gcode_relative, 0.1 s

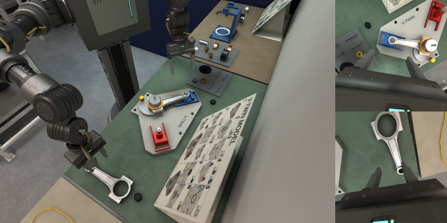R 645 -351 92, 8 1 -100, 34 -94 2, 55. L 482 137 161, 36 -10 -93, -27 -96 -1, 87. Base. Camera 984 -255 705, -51 31 -81, 55 84 -3

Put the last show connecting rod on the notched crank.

T1 G91 G1 X12.4 Y-1.4 Z-7.5 A-0.1 B1.1 C1.5 S55.1
T2 G91 G1 X-3.0 Y20.5 Z4.3 A-0.4 B-0.2 C2.2 S86.9
